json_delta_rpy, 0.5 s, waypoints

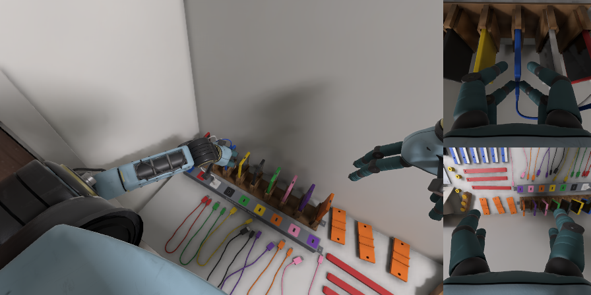R 453 -110 427, 0 0 -100, 0 100 0, 112, tips 19 -66 131, 19 66 131, -19 66 131, -19 -66 131. L 517 296 148, 65 2 -76, -2 100 0, 29, tips 19 23 132, 19 -22 131, -19 -9 131, -19 10 130. Base. Camera 115 44 772, 52 36 -78, 57 -82 0

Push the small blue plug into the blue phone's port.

{"right": {"position": {"x": 0.0, "y": 0.1, "z": 0.1}}, "left": {"position": {"x": 0.4, "y": 0.0, "z": -9.7}, "rotation": {"roll": 0.0, "pitch": 0.4, "yaw": 0.0}, "index": {"index_x": 0.0, "index_y": 0.5, "index_z": -0.2}, "middle": {"middle_x": 0.0, "middle_y": 11.2, "middle_z": -4.9}, "ring": {"ring_x": 0.0, "ring_y": -11.5, "ring_z": -4.9}}}
